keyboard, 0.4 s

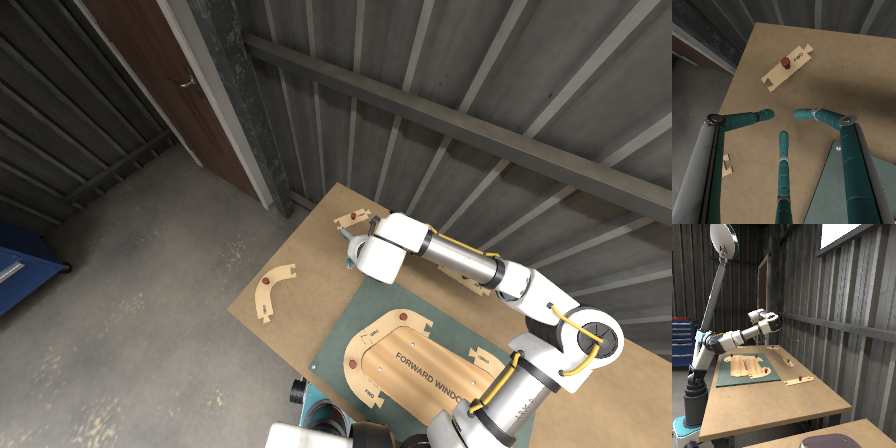R 49 680 299, -13 85 51, 66 45 -60, 34, tips 0 -24 200, 20 12 199, -20 11 200. Base. Camera 1634, 0 88 48, 100 0 0

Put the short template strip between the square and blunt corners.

> d8 f17 w80 k18 e9 l2
